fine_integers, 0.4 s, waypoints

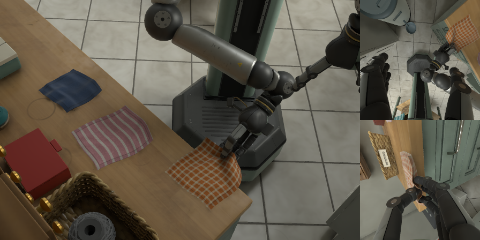R 571 -138 811, 63 -60 -49, -34 35 -87, 0, tips 0 -7 146, 23 -2 145, 0 10 149, -23 -2 145. L 557 53 1080, 0 0 -100, 0 -100 0, 126, tips 0 76 145, 23 -74 147, 0 -74 147, -23 -74 147. Camera 1133 -310 1740, -58 4 -81, 0 100 5
57114,-13765,81133,-9210,22186,-12907,0,0,-666,14614,2303,-221,14514,0,963,14919,-2303,-224,14498,55730,5333,108018,-31406,8,30,12610,0,7573,14487,2303,-7403,14656,0,-7403,14656,-2303,-7403,14656

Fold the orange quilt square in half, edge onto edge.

57199,-13829,81950,-9393,22642,-12369,25,0,509,14084,2303,-259,14494,0,-206,14486,-2303,-243,14485,55743,5321,108007,-31396,7,30,12610,0,7573,14487,2303,-7403,14656,0,-7403,14656,-2303,-7403,14656
